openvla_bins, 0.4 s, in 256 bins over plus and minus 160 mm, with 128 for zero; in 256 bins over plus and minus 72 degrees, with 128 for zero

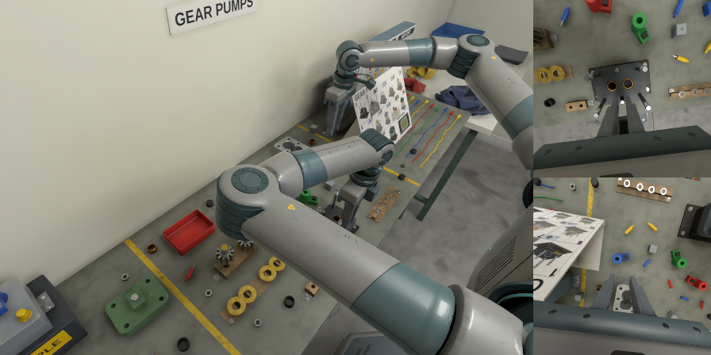R 235 -174 1074, -4 73 69, -63 51 -58, 34. L 226 122 851, -4 72 69, 66 -50 56, 16. Base. Camera 777, 4 -72 -69

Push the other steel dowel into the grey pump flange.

128 128 128 128 128 128 67 128 125 125 128 128 128 33 128 128 128
